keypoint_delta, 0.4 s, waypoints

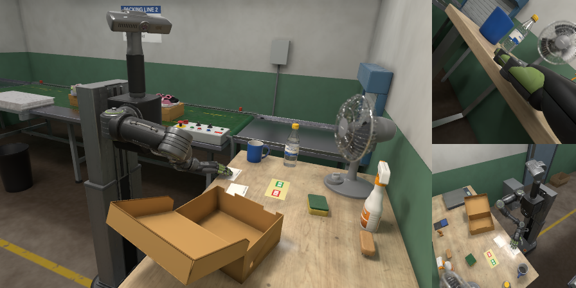R 28 603 1111, 42 90 9, 88 -43 19, 24, tips 75 81 65, 27 119 99, 6 123 106, -15 119 100, -34 105 85. Camera 1427, 2 36 93, 100 -4 0

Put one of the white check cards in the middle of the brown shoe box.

R476502511501498500494503498t501499500i500499500m502496502r500501500l500501499
